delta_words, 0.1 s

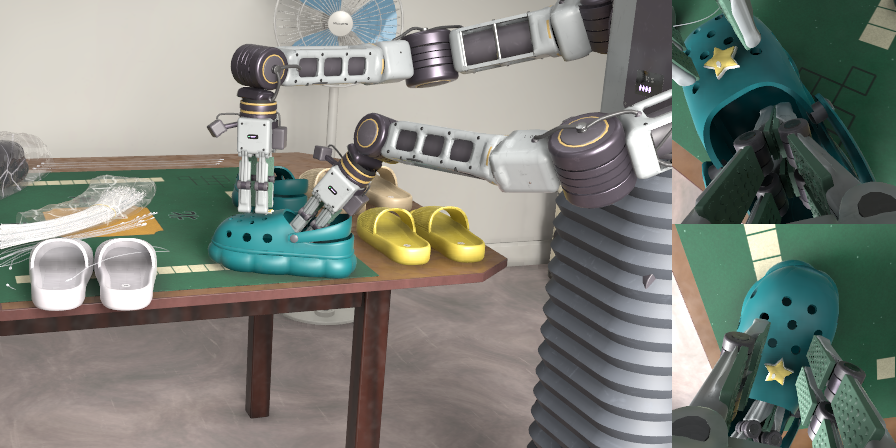R -113 468 1756, 1 100 -3, 13 2 99, 36. L -29 520 1751, -55 80 25, 41 0 91, 0. Camera 585, 2 28 96, 100 -6 0

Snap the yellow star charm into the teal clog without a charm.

R up 23 ccw 1 L right 3 up 7 near 1 tipleft 1 open 1
